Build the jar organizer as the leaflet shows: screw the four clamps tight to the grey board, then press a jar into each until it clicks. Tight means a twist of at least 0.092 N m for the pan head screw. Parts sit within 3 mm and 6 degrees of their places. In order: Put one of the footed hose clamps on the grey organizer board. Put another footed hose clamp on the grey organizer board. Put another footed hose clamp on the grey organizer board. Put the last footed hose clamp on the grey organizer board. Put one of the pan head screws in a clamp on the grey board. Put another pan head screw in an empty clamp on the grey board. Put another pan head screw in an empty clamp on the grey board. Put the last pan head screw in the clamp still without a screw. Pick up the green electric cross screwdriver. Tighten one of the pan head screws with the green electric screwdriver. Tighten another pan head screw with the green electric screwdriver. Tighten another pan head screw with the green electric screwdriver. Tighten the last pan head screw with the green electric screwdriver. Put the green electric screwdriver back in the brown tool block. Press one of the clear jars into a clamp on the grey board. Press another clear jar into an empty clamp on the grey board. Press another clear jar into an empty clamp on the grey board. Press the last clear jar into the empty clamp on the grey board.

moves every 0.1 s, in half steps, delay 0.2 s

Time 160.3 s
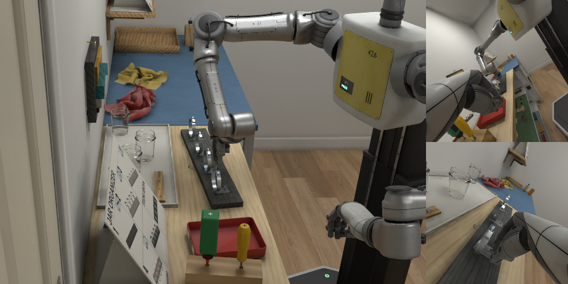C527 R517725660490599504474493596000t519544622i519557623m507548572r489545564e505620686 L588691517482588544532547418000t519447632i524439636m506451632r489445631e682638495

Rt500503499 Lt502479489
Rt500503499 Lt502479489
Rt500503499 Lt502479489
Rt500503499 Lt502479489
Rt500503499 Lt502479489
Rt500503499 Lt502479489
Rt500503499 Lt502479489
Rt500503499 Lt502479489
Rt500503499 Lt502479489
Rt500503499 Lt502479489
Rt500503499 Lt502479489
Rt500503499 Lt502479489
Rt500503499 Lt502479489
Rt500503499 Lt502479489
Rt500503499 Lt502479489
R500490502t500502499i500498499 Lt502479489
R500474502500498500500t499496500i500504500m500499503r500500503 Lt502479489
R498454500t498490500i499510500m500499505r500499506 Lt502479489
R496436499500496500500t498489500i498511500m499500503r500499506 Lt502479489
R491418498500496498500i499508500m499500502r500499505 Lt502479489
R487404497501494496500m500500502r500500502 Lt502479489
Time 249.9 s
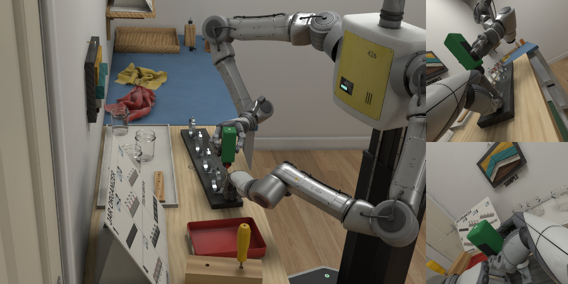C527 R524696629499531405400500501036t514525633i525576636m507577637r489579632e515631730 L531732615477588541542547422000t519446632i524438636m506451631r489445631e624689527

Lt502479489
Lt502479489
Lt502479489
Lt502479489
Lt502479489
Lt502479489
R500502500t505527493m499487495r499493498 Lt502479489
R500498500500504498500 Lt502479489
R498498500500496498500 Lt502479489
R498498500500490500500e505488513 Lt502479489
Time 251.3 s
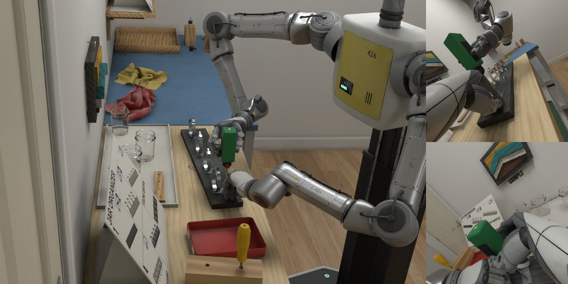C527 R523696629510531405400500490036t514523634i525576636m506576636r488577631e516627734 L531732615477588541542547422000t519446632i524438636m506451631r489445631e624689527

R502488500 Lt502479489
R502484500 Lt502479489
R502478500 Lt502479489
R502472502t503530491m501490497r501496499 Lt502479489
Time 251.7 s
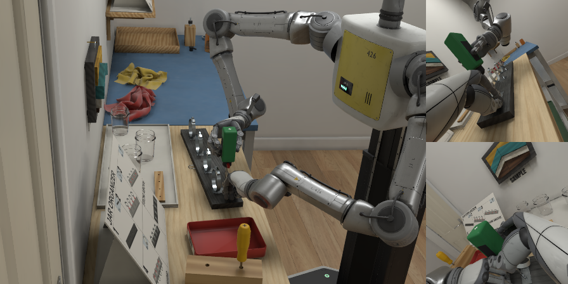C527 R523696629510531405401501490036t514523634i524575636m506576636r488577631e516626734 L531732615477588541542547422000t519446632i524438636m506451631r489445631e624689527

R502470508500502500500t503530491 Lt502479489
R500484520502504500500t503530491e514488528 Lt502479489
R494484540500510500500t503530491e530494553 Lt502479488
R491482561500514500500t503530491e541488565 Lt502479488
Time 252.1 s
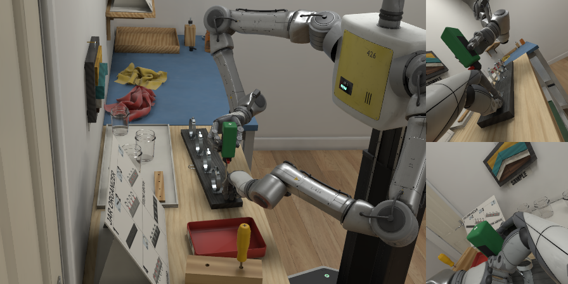C527 R523691630509531405400500491036t514523634i525575635m507576636r489576631e517623738 L531732615477588541542547422000t519446632i524438636m506451632r489445631e624689527

R487482583500516500500t503530491 Lt502479489
R487484591498516502500t503530491 Lt502479489
R486488589498516502500t503530491 Lt502479489
R488494576500516500500t503530491e551480555 Lt502479489
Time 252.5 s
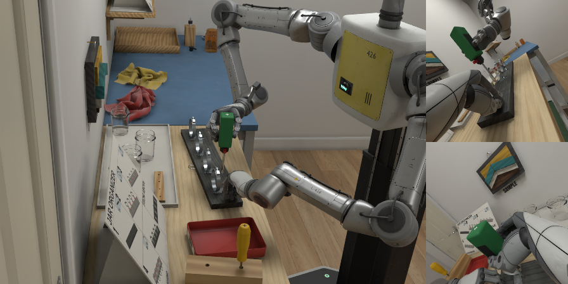C527 R520688644499531405400500501036t514523634i525575635m507576636r489576631e527618753 L531732615477588541542547422000t519446632i524438636m506451631r489445631e624689527

R491504555500512500500t503530491 Lt502479489
R497510533500508500500t504530491 Lt502479489
R499514515t504530491 Lt502479489
R500514502t504530491 Lt502479489
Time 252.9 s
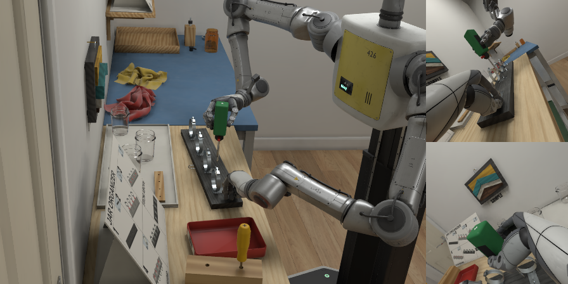C527 R517688659489531405401500511036t514523634i525575635m507576636r489576631e535615761 L531732615477588541542547422000t519446632i524438636m506451631r489445631e624689527

R502508498t504530491 Lt502479489
Rt504530491 Lt502479489
Rt504530491 Lt502479489
Rt504530491 Lt502479489
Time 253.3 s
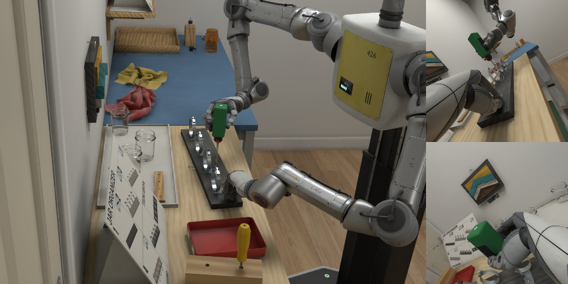C527 R516691660489531406401500512036t514523634i525575635m507576636r489576631e534617760 L531732615477588541542547422000t519446632i524438636m506451631r489445631e624689527

R502498500500498500500t504530491 Lt502479489
R498502498500490500500t504530491 Lt502479489
R496506499502484500500 Lt502479489
R498506498 Lt502479489
R500504500 Lt502479489
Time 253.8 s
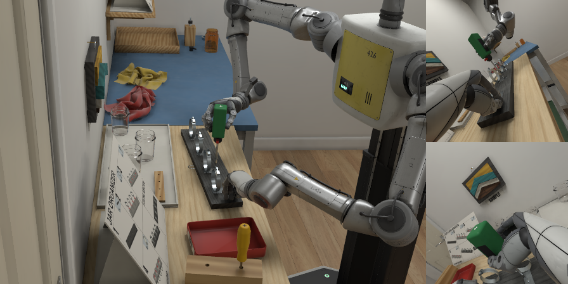C527 R516692660495531405400500506036t514523634i525575635m507576636r489576631e535616760 L531732615477588541542547422000t519446632i524438636m506451631r489445631e624689527

R502502500 Lt502479489
R502502500 Lt502479489
Lt502479489
R504500499 Lt502479489
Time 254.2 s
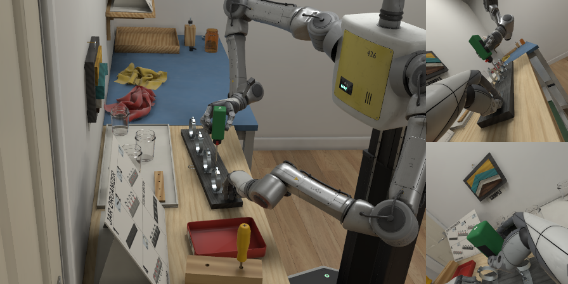C527 R516693660496532405400500505036t514523634i525575635m507576636r489576631e534616760 L531732615477588541542547422000t519446632i524438636m506451631r489445631e624689527

R504502499500498500500 Lt502479489
R502502500 Lt502479489
R500500498500500500500 Lt502479489
Lt502479489
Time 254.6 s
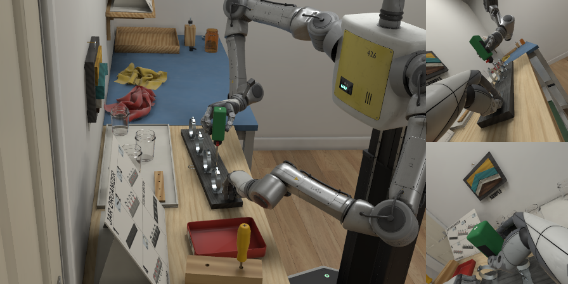C527 R516694660497531405400501504036t514523634i525575635m507576636r489576631e534616760 L531732615477588541542547422000t519446632i524438636m506451631r489445631e624689527

Lt502479489
Lt502479489
Lt502479489
R502500500 Lt502479489
R502502500 Lt502479489
R504504499 Lt502479489
R504506499 Lt502479489
R502506500 Lt502479489
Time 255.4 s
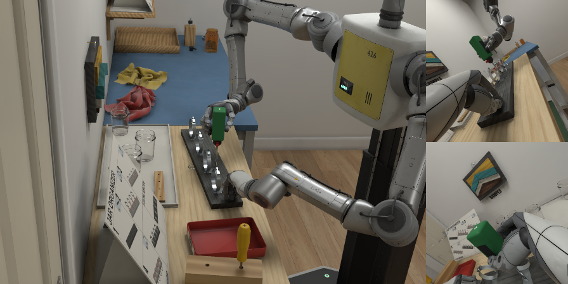C527 R516694660496531405400501504036t514523634i525575635m507576636r489576631e534617760 L531732615477588541542547422000t519446632i524438636m506451631r489445631e624689527

Lt502479489
R502506500 Lt502479489
Lt502479489
Rt507530491m499490496 Lt502479489
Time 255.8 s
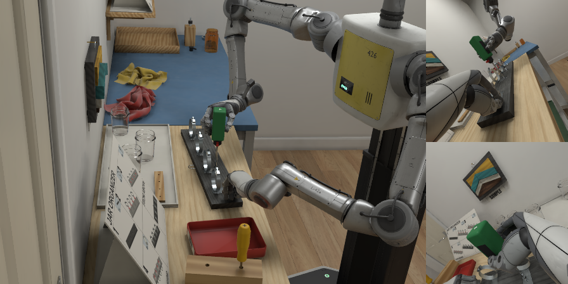C527 R516694660496531405400501504036t514523634i525575635m507576636r489576631e534617759 L531732615477588541542547422000t519446632i524438636m506451632r489445631e624689527

R502506500 Lt502479489
Lt502479489
Rt507530491 Lt502479489
Rt507530491 Lt502479489
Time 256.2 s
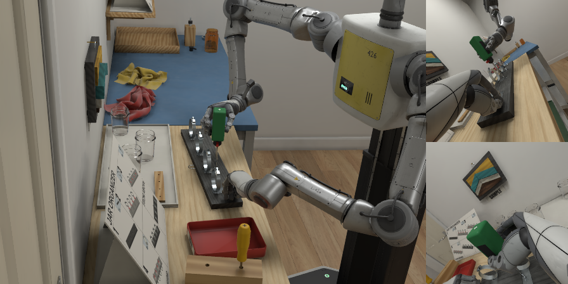C527 R516694660496531405400501504036t514523634i525575635m507576635r489576631e534617759 L531732615477588541542547422000t519446632i524438636m506451632r489445631e624689527

Rt507530491 Lt502479489
R502506500t507530491m499490497 Lt502479489
Rt508530491 Lt502479489
Rt508530491r499497500 Lt502479489
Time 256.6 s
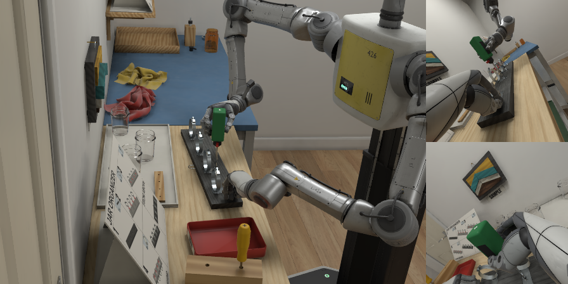C527 R516694660496531405400501504036t514523634i525575635m506576635r489576631e534617759 L531732615477588541542547422000t519446632i524438636m506451631r489445631e624689527

Rt508530491 Lt502479489
Rt508530491 Lt502479489
R504506499t508530491r500496499 Lt502479489
Rt508530491 Lt502479489
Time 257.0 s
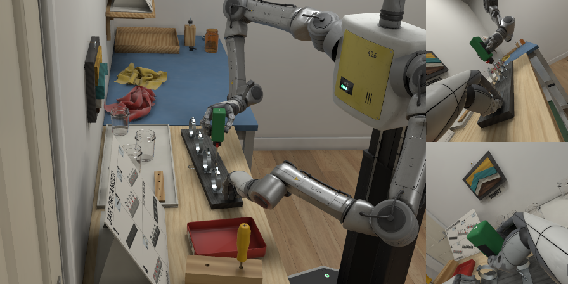C527 R516695660496531405400501504036t514523634i525575635m506576636r488577631e534617759 L531732615477588541542547422000t519446632i524438636m506451631r489445631e624689527

Rt508530491 Lt502479489
Rt508530491 Lt502479489
R502506500t508530491 Lt502479489
Rt508530491 Lt502479489
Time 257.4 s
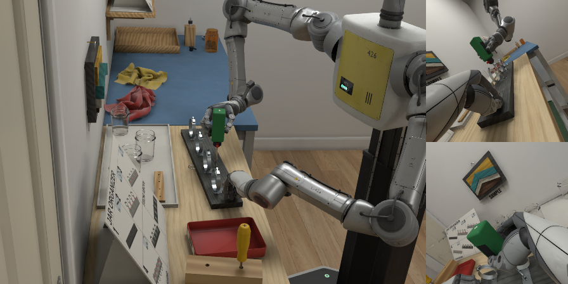C527 R516695660496531405400500504036t514523634i525575635m506576635r488576631e533618759 L531732615477588541542547422000t519446632i524438636m506451631r489445631e624689527

Rt508530491 Lt502479489
Rt508530491 Lt502479489
Rt508530491 Lt502479489
R504506499t508530491 Lt502479489
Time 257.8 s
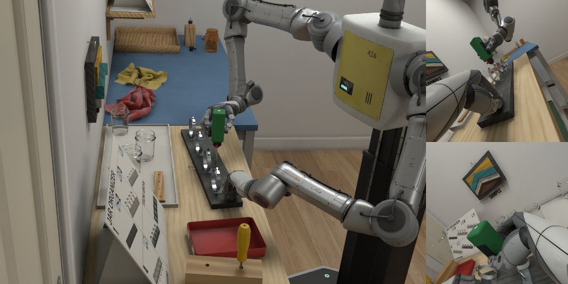C527 R516695660496531405400501504036t514523634i525575635m506576635r488576631e533618759 L531732615477588541542547422000t519446632i524438636m506451631r489445631e624689527

Rt508530491 Lt502479489
Rt508530491 Lt502479489
Rt508530491 Lt502479489
Rt508530491 Lt502479489
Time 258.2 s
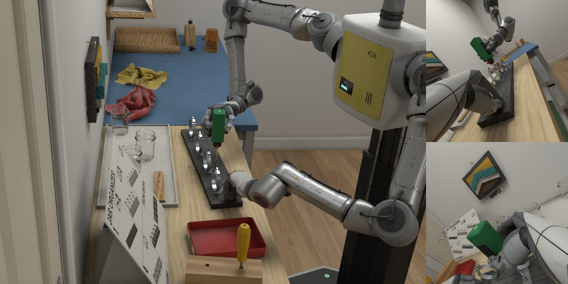C527 R516695660496531405400500504036t514523634i525575635m506576635r488576631e533618759 L531732615477588541542547422000t519446632i524438636m506451632r489445631e624689527

R502506500t508530491 Lt502479489
Rt508530491 Lt502479489
Rt508530491 Lt502479489
Rt508530491 Lt502479489
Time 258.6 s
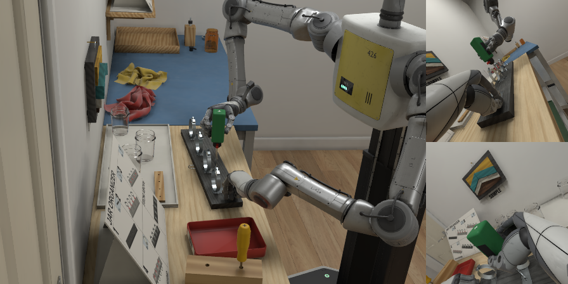C527 R516696660496531405400500504036t514523634i525575635m506576635r488576631e533618759 L531732615477588541542547422000t519446632i524438636m506451632r489445631e624689527

R504506499t509530491 Lt502479489
Rt509530491 Lt502479489
Rt509530491 Lt502479489
Rt509530491 Lt502479489
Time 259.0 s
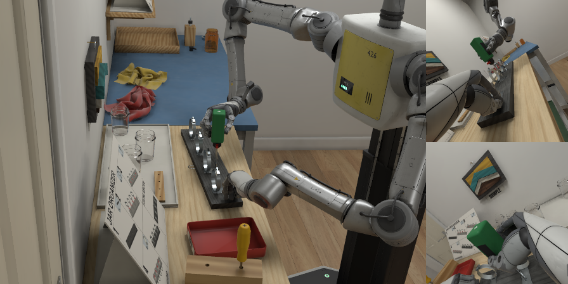C527 R516696660496531405400500504036t514523634i525575635m506576635r488576631e533618759 L531732615477588541542547422000t519446632i524438636m506451632r489445631e624689527

R502506500t509530491 Lt502479489
Rt509530491i498482495 Lt502479489
Rt509530491 Lt502479489
R504506499t509530491 Lt502479489
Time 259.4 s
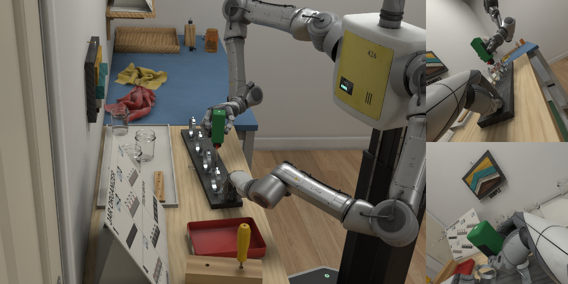C527 R516696660496531405400500504036t514523634i525575635m506576635r488576631e533619759 L531732615477588541542547422000t519446632i524438636m506451632r489445631e624689527

Rt509530491 Lt502479489
Rt509530491 Lt502479489
Rt509530492 Lt502479489
R502506502t509529492m500488496 Lt502479489
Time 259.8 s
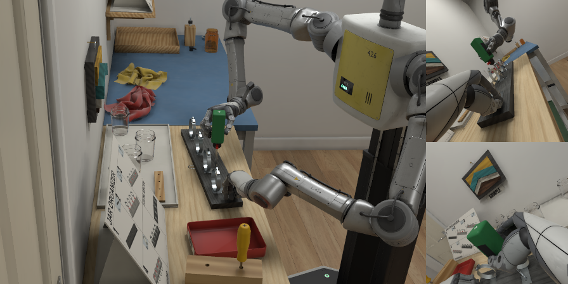C527 R516696660496531405400500504036t514524634i524576636m506576636r488577631e533619759 L531732615477588541542547422000t519446632i524438636m506451632r489445631e624689527

Rt508528492 Lt502479489
Rt508528492 Lt502479489
R502506500t508527492m499487495r500493498 Lt502479489
Rt509527492 Lt502479489
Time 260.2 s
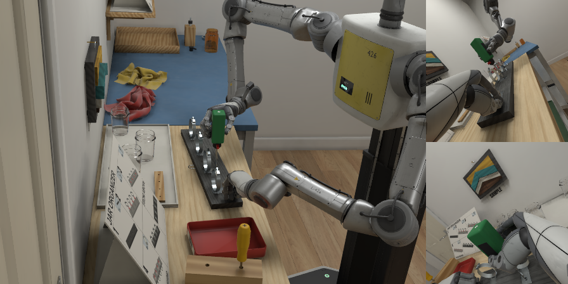C527 R516696660498531405400500502036t514525633i525576636m506577636r489578632e533618759 L531732615477588541542547422000t519446632i524438636m506451632r489445631e624689527

Rt509527492 Lt502479489
Rt509528493 Lt502479489
Rt509528493 Lt502479489
Rt509528493 Lt502479489
Rt509528493 Lt502479489
Rt509528492 Lt502479489
R502502500t509528492 Lt502479489
R502498500t509528493 Lt502479489
R502498500500496500500t509528493 Lt502479489
R500498500500488500500t509528493 Lt502479489
R500498500502488500500t509528492 Lt502479489
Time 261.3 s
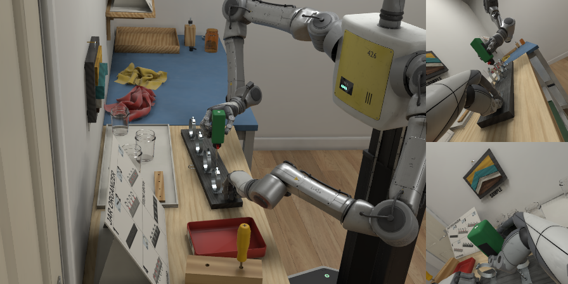C527 R516696660500531405400500500036t514524633i524576636m506577636r489578632e533618759 L531732615477588541542547422000t519446632i524438636m506451631r489445631e624689527

R500498500502490498500t509528492r500495499 Lt502479489
R500494500t509529492 Lt502479489
R500490500t509529492 Lt502479489
R502486500t510529492m500489496 Lt502479489
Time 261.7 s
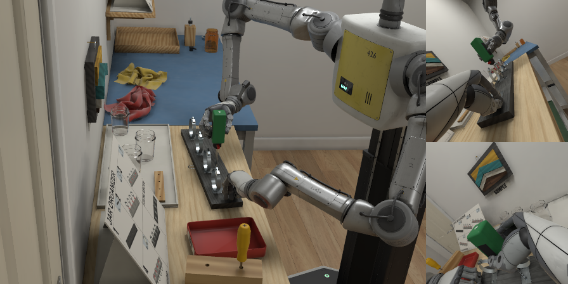C527 R516696660508531405400501492036t514524634i524575636m506576636r488577631e533615759 L531732615477588541542547422000t519446632i524438636m506451631r489445631e624689527

R503484497t510530492 Lt502479489
R503478497t510530491 Lt502479489
R502476502t510530491e505482503 Lt502479489
R502476508500504502500t510530491e507484505 Lt502479489
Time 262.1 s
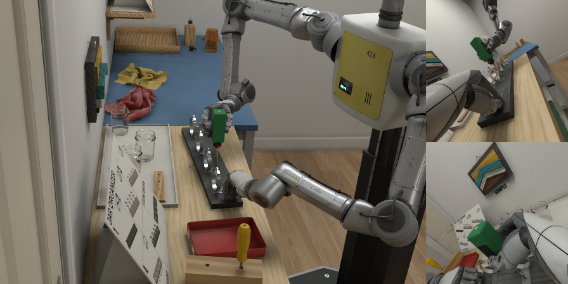C527 R516693660508531405400501492036t514523634i524575636m506576636r488577631e534614760 L531732615477588541542547422000t519446632i524438636m506451631r489445631e624689527

R501484516500510502500t510530491e510488510 Lt502479489
R498486531500518500500t510530491 Lt502479489
R496484546500524500500t510530491 Lt502479489
R495484560500530500500t510530491 Lt502479489
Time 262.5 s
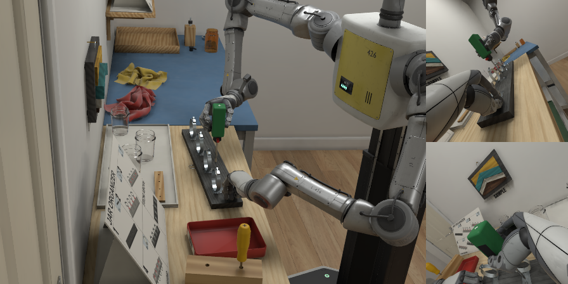C527 R515690664501532405400500499036t514523634i524575636m506576635r488577631e537610762 L531732615477588541542547422000t519446632i524438636m506451631r489445631e624689527

R494486569500536502500t510530491 Lt502479489
R493488571498538502500t510530492 Lt502479489
R492490569498536502500t510530492 Lt502479489
R493494561498534502500t510530491 Lt502479489
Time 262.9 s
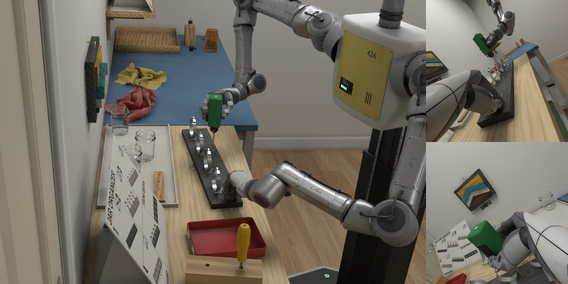C527 R512687680474532409404500527036t514523634i524575636m506576635r488577631e545608768 L531732615477588541542547422000t519446632i524438636m506451631r489445631e624689527

R495498552500530502500t510530491 Lt502479489
R498504537500522500500t510530491 Lt502479489
R499510523500514500500t510530492 Lt502479489
R500514508500508500500t510530492 Lt502479489
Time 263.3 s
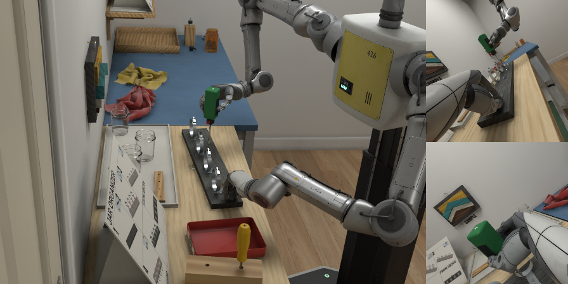C527 R510688691457532415410499545036t514523634i524575636m506576635r488576631e548608770 L531732615477588541542547422000t519446632i524438636m506451631r489445631e624689527

R502514500t510530492 Lt502479489
R503508497t510530491 Lt502479489
Rt510530491 Lt502479489
Rt510530491 Lt502479489
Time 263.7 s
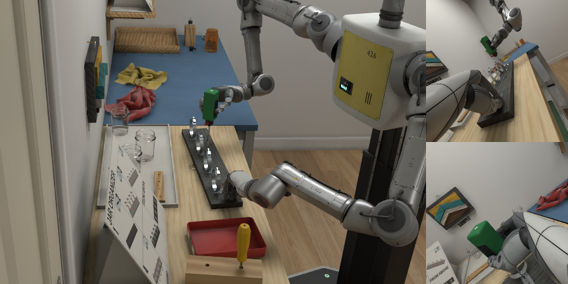C527 R509691691455532416412499547036t514523634i524575636m506576635r488576631e546611770 L531732615477588541542547422000t519446632i524438636m506451631r489445631e624689527

Rt510530492 Lt502479489
R502498498498498500500t510530492 Lt502479489
R500500498498490500500t510530491 Lt502479489
R500502500500482500500t510530491 Lt502479489
R500504502t510530491 Lt502479489
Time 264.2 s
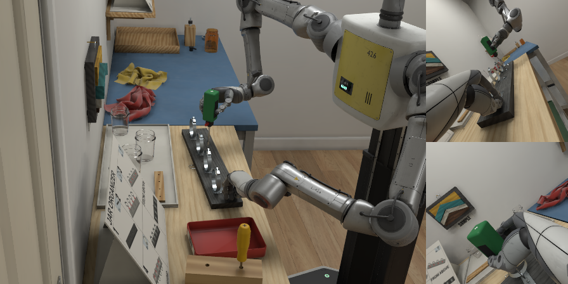C527 R509691691459531414409499542036t514523634i524575636m506576635r488576631e546610770 L531732615477588541542547422000t519446632i524438636m506451631r489445631e624689527

R502504502500496500500t510530491 Lt502479489
R504502499t510530491 Lt502479489
R503502497t510530491 Lt502479489
R503502497t510530491 Lt502479489
